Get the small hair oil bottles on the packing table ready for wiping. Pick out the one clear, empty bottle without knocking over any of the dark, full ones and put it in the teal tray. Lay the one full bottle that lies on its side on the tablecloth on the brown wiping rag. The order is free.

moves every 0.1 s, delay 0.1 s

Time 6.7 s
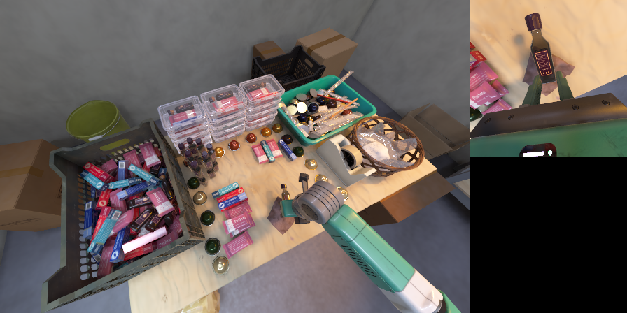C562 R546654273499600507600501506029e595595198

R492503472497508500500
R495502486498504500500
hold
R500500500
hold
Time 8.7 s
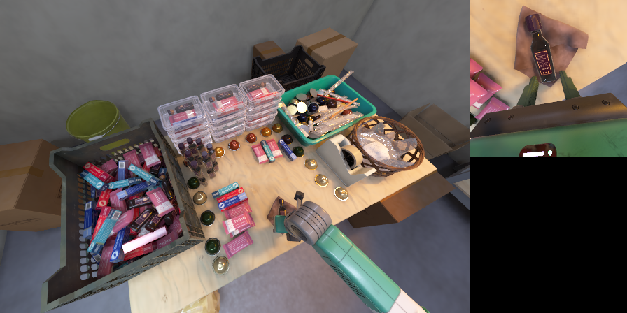C562 R543662263501600504600500496042e594600190

hold
hold
R500486500
R498472501500500500487
R492463505500497500500
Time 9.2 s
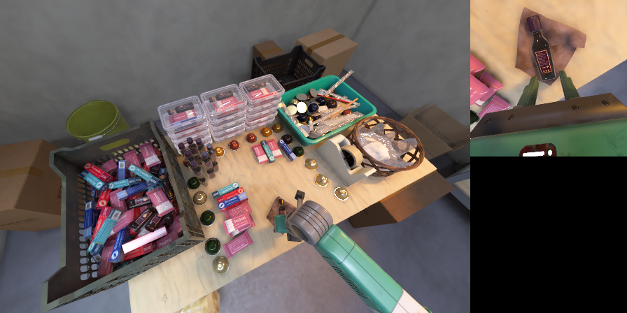C562 R543659263501600504600500496040e594600191

R485462510500493500500
R478466515500487500500
R474473518500483500500
R469475520499480500500e496485547
R466474522499479500500
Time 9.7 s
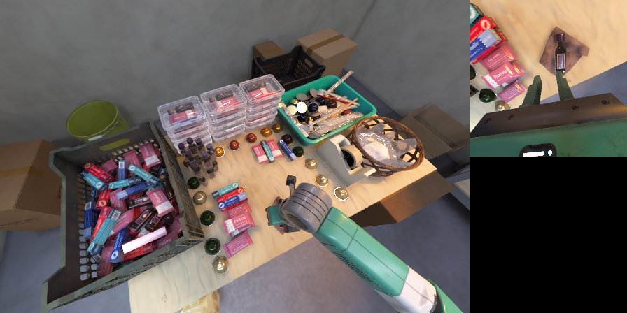C562 R532641270500600504598499519029e594593208

R465472523500479500500e491472554
R464473522500479500500e490465553
R465473522500479500500e486469549
R465472523500479500500e480477546
R464472523499479500500e476480544
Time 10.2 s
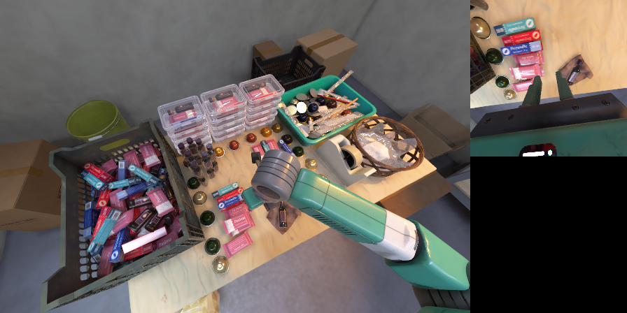C562 R516628280499600503587499550029e590581230

R465473523499479500500
R465473523500479500500
R465473523500480500500
R466474522500480500500
R468476522500479500500
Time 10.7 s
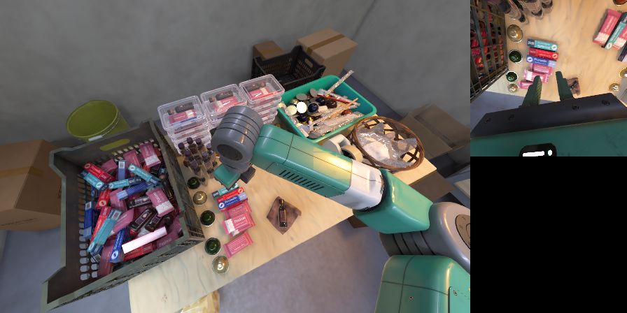C562 R498614292499600502563499578029e576571250

R470480520500479500500
R470484519500480500500e471485522
R464486524500482500500e464484524
R456487529500484500500e455484526
R450491532501485500500e447487526
